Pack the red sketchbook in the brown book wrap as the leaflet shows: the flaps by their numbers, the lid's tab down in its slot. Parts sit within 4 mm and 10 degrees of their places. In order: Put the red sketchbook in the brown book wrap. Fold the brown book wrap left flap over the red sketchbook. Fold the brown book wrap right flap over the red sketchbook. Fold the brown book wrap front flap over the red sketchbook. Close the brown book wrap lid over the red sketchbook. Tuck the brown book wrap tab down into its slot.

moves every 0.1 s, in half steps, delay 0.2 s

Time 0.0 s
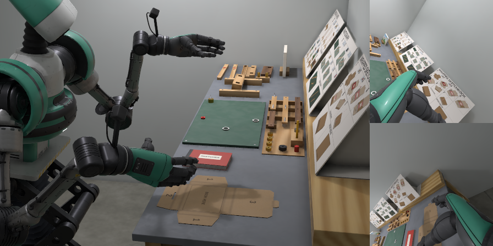C521 R488619516531519593587534465096t515488623i521606624m504606625r487607622l472604602e391657503 L518588640582522447444506417096t515512623i521394624m504394625r487393622l472396602e438652680

hold
B499499506
B496498520
B492497537
B489495551
B488494560
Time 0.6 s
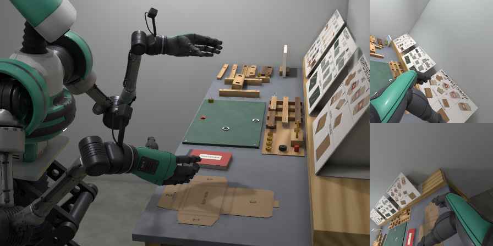C521 R491620519527519595588534468096t515488623i521606624m504606625r487607622l472604602e393657503 L516589645584523450448506415096t515512623i521394624m504394625r487393622l472396602e435652681

L497498499 B487494561
B488494555
B491495543
B495498527
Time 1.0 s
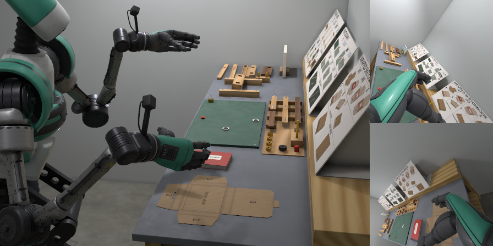C521 R497619537510519598593534484096t515488623i521606624m504606625r487607622l472604602e403657504 L500588665591522465463506407096t515512623i521394624m504394625r487393622l472396602e415652687

hold
hold
hold
hold
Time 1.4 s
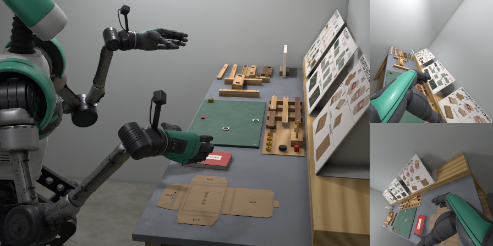C521 R498619544504519598594534490096t515488623i521606624m504606625r487607622l472604602e409657506 L493588672593522471469506405096t515512623i521394624m504394625r487393622l472396602e404652688

hold
hold
hold
R498506494492494491500 L513514491503498508500
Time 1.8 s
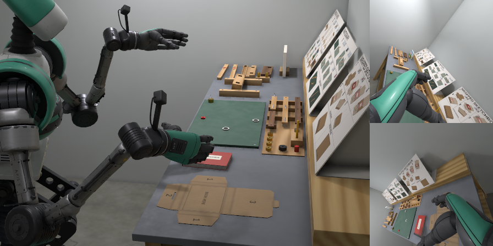C521 R498619544504519598594534490096t515488623i521606624m504606625r487607622l472604602e409657506 L493588672593522471469506405096t515512623i521394624m504394625r487393622l472396602e404652688

R497516488482484481500 L528532481506498515500
R495526479471476469500 L541552467508496526500
R495532475463470460500 L547568456511496534500
R494534473461468457500 L544578448512496535500
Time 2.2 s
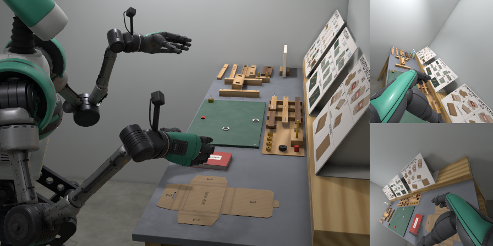C521 R498622542499528596597524495096t515488623i521606624m504606625r487607622l472604602e408657505 L497593669591530473470507405096t515512623i521394624m504394625r487393622l472396602e407651688

R492534474461466457500 L536582446512496535500e538490477
R490536475460466455500 L519584446510494537500e532492476
R490536475460466455500 L500584450511494538500
R488536475460466455500 L483584454511496538500
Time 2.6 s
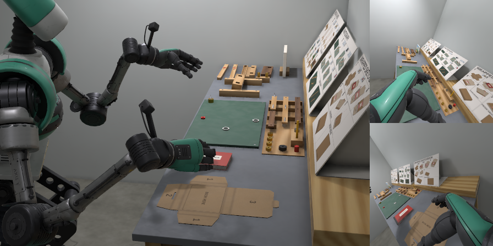C521 R496630536490556582598493516096t515488623i521606624m504606625r487607622l472604602e409655501 L505611658581555480471507404096t515512623i521394624m504394625r487393622l472396602e415650684

R486536476460466455500 L476582458511496538500
R488534475460466455500 L490582456510496537500
R489536476458468456500 L509582453512496535500e517512440
R489538476458468456500 L519584453513496537500e511524406
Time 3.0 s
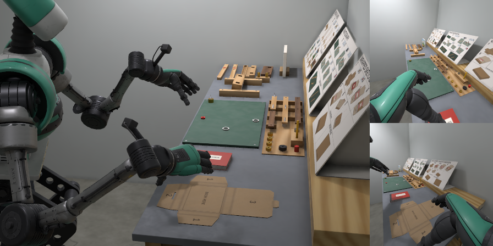C521 R493639530496580560584471545096t515488623i521606624m504606625r487607622l472604602e407653499 L501630649563577489473508404096t515512623i521394624m504394625r487393622l472396602e418650678

R486538476462468458500 L519580453510496537500e504524396
R487530480469472465500 L515566461509496530500e503512418
R491522487478480474500 L510546472507498522500e503502447
R496510493488490486500 L505524487e501500473
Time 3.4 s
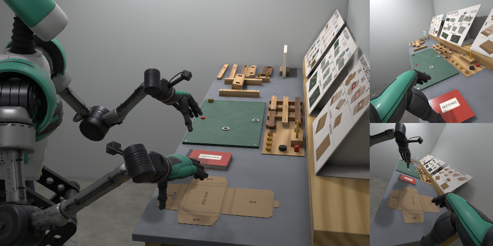C521 R491648524512593535560465572096t515488623i521606624m504606625r487607622l472604602e403653497 L504648639541591497474509404096t515512623i521394624m504394625r487393622l472396602e421654660

R499502498495496496500 L502508496501500502500
hold
hold
hold
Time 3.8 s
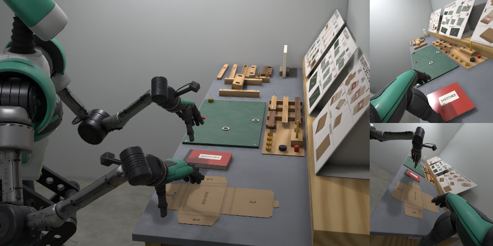C521 R491650522519594528551466579096t515488623i521606624m504606625r487607622l472604602e401653497 L505653636534594500474510404096t515512623i521394624m504394625r487393622l472396602e421655653

Lt500503499i500496498m500498499
R498500501 Lt500511495i500486493m500492496r500495498l500498499
Lt500518489i500481488m500485491r500489494l499493495
Lt500520485i500480486m500484489r500480487l498485488
Lt500514488i500486488m500484488r500485488l498483485
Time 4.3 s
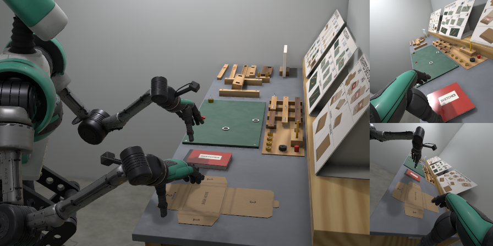C521 R491650522518594528552466579096t515488623i521606624m504606625r487607622l472604602e401653497 L505653636534594500474510404096t515519620i521389622m504389623r487391621l472395602e421655653

Li500492492m500489491r500491492l499488488
Lr500494494
Lr500495496l499496495
Ll499497496
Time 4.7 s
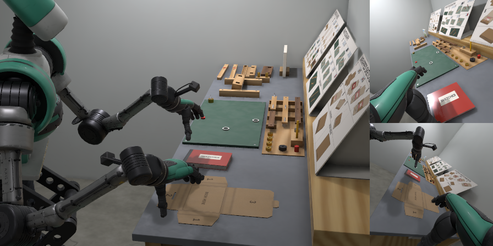C521 R491650522518594528552466579096t515488623i521606624m504606625r487607622l472604602e401653497 L505653636534594500474510404096t515536607i521371608m504371610r487374608l470379588e421655653

Ri499500500m500493500r500499500
Ri497500500m500467494r500480501l501492504 Ll499497496
Ri495500500m501444473r501448487l503463506 Ll499497496
Ri495500500m502448457r502437457l507439486
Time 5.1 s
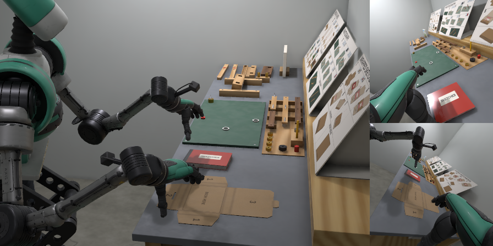C521 R491650522518594528552466579096t515488623i521606624m504602625r487606622l472604602e401653497 L505653636534594500474510404096t515536607i521370607m504369608r487369605l470378587e421655653

Rm501471460r502457447l506445457
Rr502485460l505473453
Rm501497492r501498486
Rm501500494r500500498l500501493
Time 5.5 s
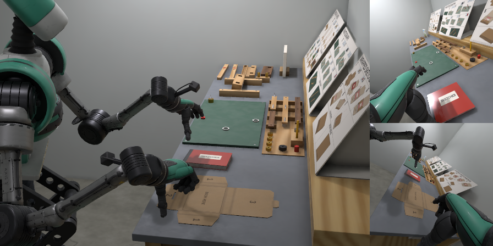C521 R491650522518594528552466579072t515488623i515605624m506544582r489540576l479538578e401653497 L505653636534594500474510404096t515536607i521370607m504369608r487369605l470377586e421655653

Rr500500498l500500498
Rm500501497r500501497l500500498
Rl500500498
hold
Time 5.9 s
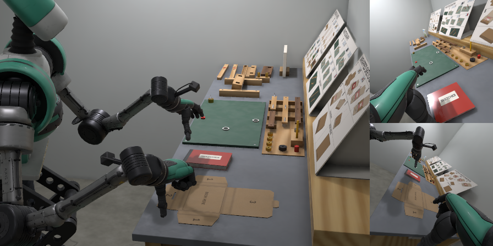C521 R491650522518594528552466579072t515488623i515605624m507544574r490540568l479539561e401653497 L505653636534594500474510404096t515536607i521370607m504369608r487369605l470377586e421655653

Rr500500499
L503506501499500503500t500496504i500505504m500505504r500504504l501505505
L514524503500498510500t500490508i500510508m500510508r500510508l502505506
L527542504501498516500t500491507i500502501m500501500r500506505l501502502
L532550505501500519500t500502498i500501500m500501500l500501501e523484499
L531550506499500520500t500500501i500504503m500504503r500503503l500502502e528478510
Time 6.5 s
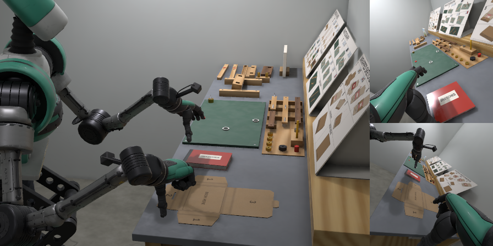C521 R491650522518594528552466579072t515488623i515605624m506544574r490540566l479539560e401653497 L506656637531595500474509404096t515533610i521374611m504374612r487373608l471382592e422654652

L531550506501500519500i500503503m500504504r500504503e527476504
R500498500 L525544505501500516500t500497502i500503503m500504504e524478500
L513524501500500510500t500497501i500503502m500503502
Lt500497501m500503502
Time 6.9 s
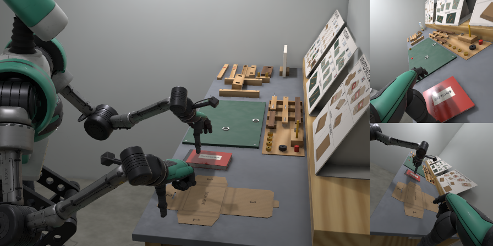C521 R491650522518594528552466579072t515488623i515605624m506544574r490540566l479539560e401653497 L512667638517599501473505404096t515530613i521378614m504378615r487379613l472384593e427650652

Li500503502
Li500501501
Lt500499501i500499500
L501500502t500502499i500499500l500501501
